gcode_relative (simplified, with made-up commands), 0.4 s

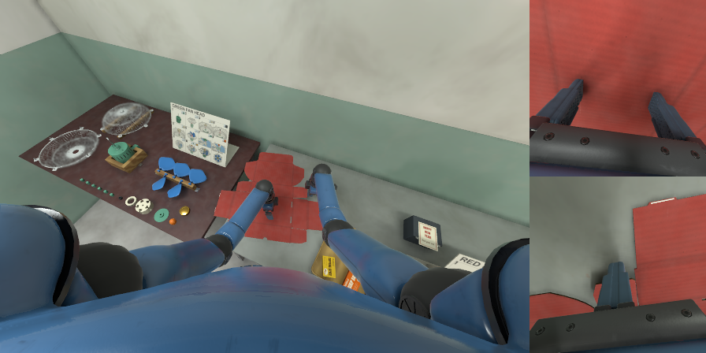R 561 -219 28, 0 2 -100, -100 7 0, 0. L 465 -8 17, -1 -17 -99, 100 -6 0, 94. Base. Camera 95 4 911, 54 4 -84, 7 -100 0

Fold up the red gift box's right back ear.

T1 G91 G1 X1.0 Y10.6 Z19.7 A7.0 B-0.6 C-0.2 S0.0
T2 G91 G1 X0.0 Y0.0 Z0.0 A0.0 B0.0 C0.0 S93.9
